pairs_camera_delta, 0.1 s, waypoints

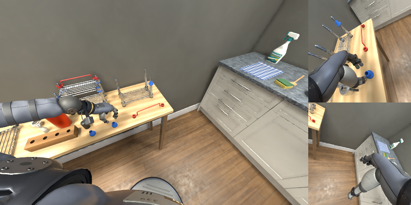R 503 109 247, 0 67 74, 10 -74 67, 96, tips 15 -12 123, 21 106 124, 4 106 125, -13 107 122, -28 104 102. L -248 94 590, -1 68 73, -68 53 -50, 31, tips 15 -24 125, 24 -70 125, 6 -69 126, -10 -40 66, -21 -39 60. Camera 577, 0 -68 -74

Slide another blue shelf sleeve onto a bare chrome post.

R: position x=+0 y=-1 z=+0 | L: position x=+0 y=+10 z=+18 grip=+1 thumb thumb_x=-1 thumb_y=+1 thumb_z=+0 middle middle_x=+0 middle_y=-1 middle_z=+0 ring ring_x=+0 ring_y=-1 ring_z=+0 little little_x=+1 little_y=+0 little_z=-1
